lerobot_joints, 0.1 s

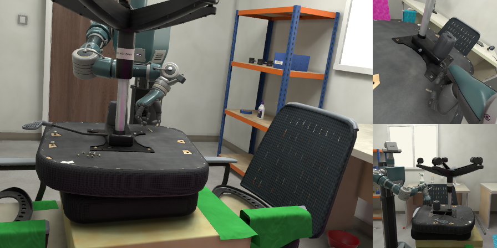R joints 63 -19 -100 94 33 -115 143, 339 258 837, 11 18 -98, 86 -51 0, 9, tips 18 30 106, 18 64 107, 6 43 74, -10 40 66, -21 39 60. Torso joints 672. Camera 1526 888 1144, -91 -37 -21, -40 91 11
{"j1.pos": 63.4, "j2.pos": -19.3, "j3.pos": -100.3, "j4.pos": 94.1, "j5.pos": 33.2, "j6.pos": -114.7, "j7.pos": 142.6, "grip.pos": 9, "thumb_x.pos": 17.5, "thumb_y.pos": 29.8, "thumb_z.pos": 106.5, "index_x.pos": 17.8, "index_y.pos": 64.4, "index_z.pos": 107.3, "middle_x.pos": 6.2, "middle_y.pos": 43.2, "middle_z.pos": 73.8, "ring_x.pos": -10.3, "ring_y.pos": 40.1, "ring_z.pos": 66.1, "little_x.pos": -21.4, "little_y.pos": 39.4, "little_z.pos": 59.6, "t1.pos": 671.9}

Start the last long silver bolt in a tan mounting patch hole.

{"j1.pos": 63.2, "j2.pos": -19.3, "j3.pos": -100.5, "j4.pos": 93.9, "j5.pos": 32.8, "j6.pos": -114.4, "j7.pos": 142.7, "grip.pos": 9, "thumb_x.pos": 17.4, "thumb_y.pos": 29.6, "thumb_z.pos": 106.5, "index_x.pos": 17.8, "index_y.pos": 64.4, "index_z.pos": 107.2, "middle_x.pos": 6.2, "middle_y.pos": 43.2, "middle_z.pos": 74.8, "ring_x.pos": -10.4, "ring_y.pos": 40.1, "ring_z.pos": 66.1, "little_x.pos": -20.9, "little_y.pos": 39.5, "little_z.pos": 59.1, "t1.pos": 671.9}
